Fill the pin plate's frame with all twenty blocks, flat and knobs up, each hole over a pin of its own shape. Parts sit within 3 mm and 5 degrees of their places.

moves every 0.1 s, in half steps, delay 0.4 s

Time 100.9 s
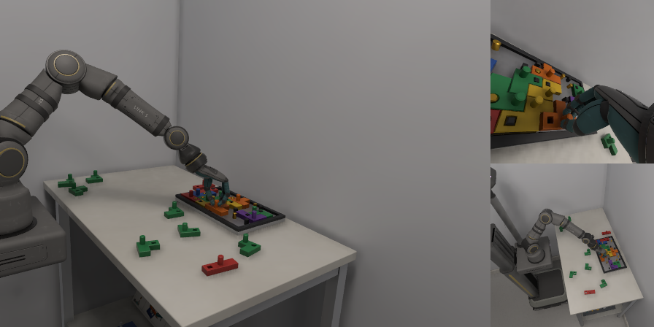C515 R486598509508600498600493506006t513529605i520547605m506548606e390514492

R500498500t500503499i500498499m500498499
Rt500499500i500499500m500499500
R500496500i500501500m500501500
Rt500499500i500502500m500502500
Rt500498500i500503500m500503500
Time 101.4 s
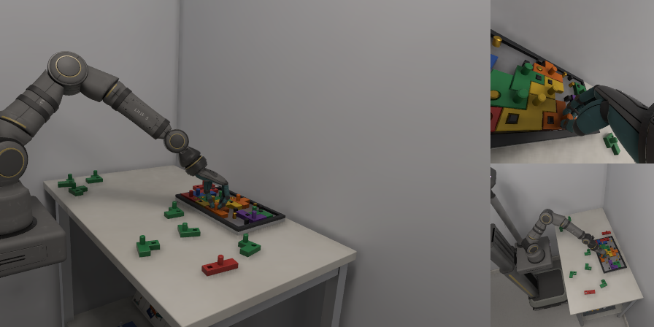C515 R487600509508600498600493506006t513529605i520547605m506548606e391515493

Rt500497500i500503500m500503500
R501500499t500496500i500505500m500505500
Rt500499500m500504499
hold
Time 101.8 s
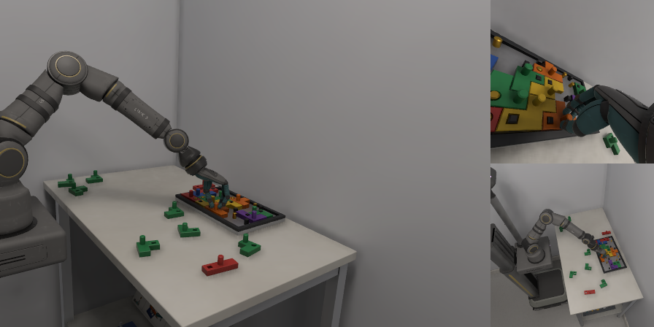C515 R486599509507600498600493506009t513527605i521548605m506549606e391514493

hold
hold
Re506494487
Ri499500500
